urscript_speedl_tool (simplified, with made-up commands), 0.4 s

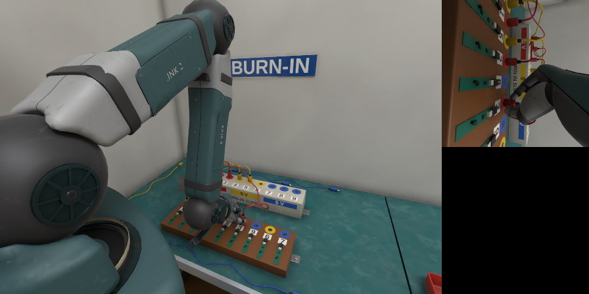R 37 461 525, 63 75 20, -19 -10 98, 5, tips 14 33 123, 16 61 125, 7 45 63. Base. Camera 508, -2 39 92, 100 6 0

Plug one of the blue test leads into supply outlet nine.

speedl(in_tool([-0.006, 0.001, -0.016, 0.00, 0.00, 0.00]), a=5)
rq_move(220)
set_thumb([0.002, -0.004, 0.003])
set_index([0.000, 0.004, 0.000])
set_middle([0.000, -0.002, 0.017])
set_base([0.000, 0.000, 0.000])
